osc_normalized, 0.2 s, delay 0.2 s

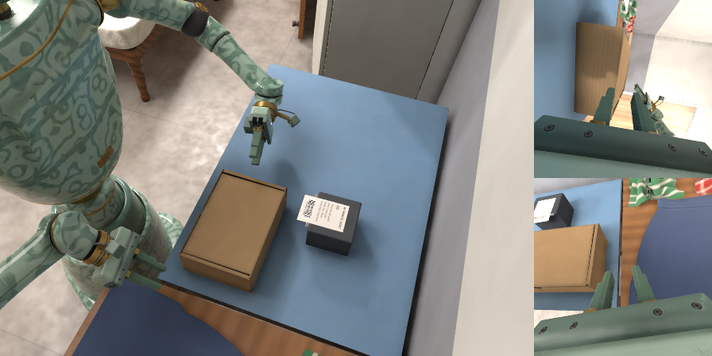R 404 -222 145, 73 12 -67, 18 -98 1, 30. L 471 169 106, 18 -97 -15, -7 -16 98, 27. Base. Camera 751 -496 1063, -20 53 -83, 94 35 0

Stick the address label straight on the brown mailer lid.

[0.000, 0.000, 0.000, 0.000, 0.000, 0.000, 0.46, 0.006, 0.015, -0.023, -0.067, 0.034, 0.026, 0.51, 0.000, 0.000, 0.000]
